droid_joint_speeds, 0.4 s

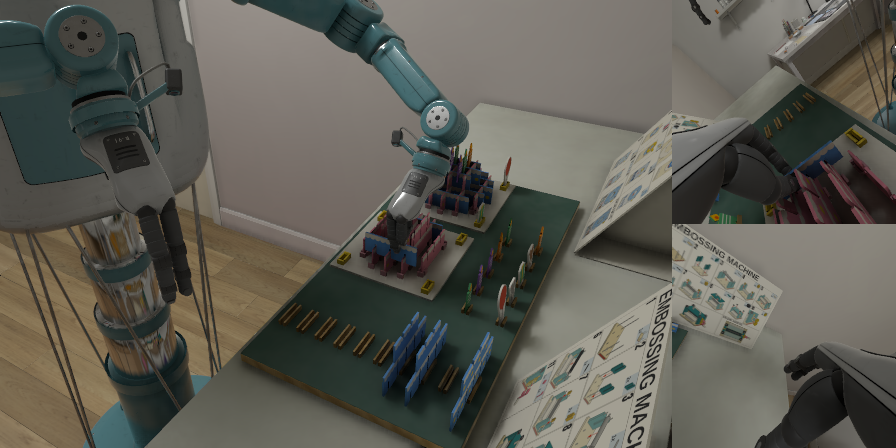R joints 93 12 -93 101 -127 87 -89, 473 19 330, 0 0 -100, 100 0 0, 96, tips 15 -12 123, 21 106 124, 4 106 125. L joints -13 63 -7 84 107 -57 -80, 310 437 84, -4 -6 -100, -53 85 -3, 0, tips 15 -41 124, 16 -54 125, 6 -45 63. Torso joints 457. Base. Camera 1008 -53 710, -73 38 -56, 48 88 -3

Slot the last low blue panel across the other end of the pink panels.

[0.00, 0.00, 0.00, 0.00, 0.00, 0.00, 0.00, 0.00, 0.000, 0.000, 0.000, 0.000, 0.000, 0.000, 0.000, 0.000, 0.000, 0.07, -0.07, -0.05, -0.08, -0.03, -0.02, -0.05, 1.00, 0.000, 0.000, 0.000, 0.000, 0.000, 0.000, 0.000, 0.000, 0.000, 0.000, 0.000, 0.000, 0.000]
